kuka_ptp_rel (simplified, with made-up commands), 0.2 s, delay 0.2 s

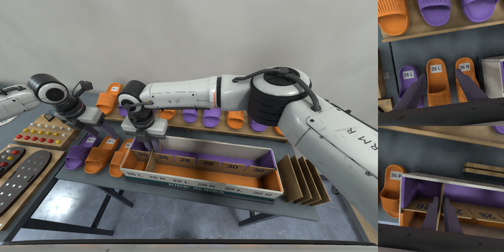R joints 88 -13 -102 66 -88 79 -93, 421 134 78, 0 0 -100, -14 -99 0, 14. L joints 72 65 -79 102 77 -77 28, 488 348 88, 17 -3 -99, -15 -99 0, 77. Torso joints 386. Base. Head 0 50. Camera 147 0 551, 64 0 -77, 0 -100 0

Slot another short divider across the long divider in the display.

R: PTP_REL {A1 2.80, A2 0.88, A3 1.53, A4 1.74, A5 1.87, A6 1.78, A7 0.49}
L: PTP_REL {A1 0.05, A2 0.02, A3 -0.15, A4 0.06, A5 -0.04, A6 0.10, A7 0.07}
